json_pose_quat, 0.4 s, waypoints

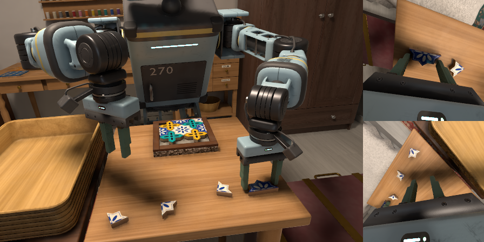R 619 -196 148, 0 -2 -100, -62 -79 2, 34. L 647 132 24, 0 1 -100, 1 -100 -1, 68. Base. Camera 1103 -120 432, -89 13 -43, 16 99 -5
{"right": {"position": [0.619, -0.196, 0.148], "rotation": [0.010, 0.945, -0.326, 0.003], "gripper": 0.034}, "left": {"position": [0.647, 0.132, 0.024], "rotation": [0.003, -1.000, -0.006, -0.002], "gripper": 0.068}, "base": [0.000, 0.000, 0.000]}

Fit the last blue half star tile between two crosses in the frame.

{"left": {"position": [0.647, 0.132, 0.021], "gripper": 0.043}}
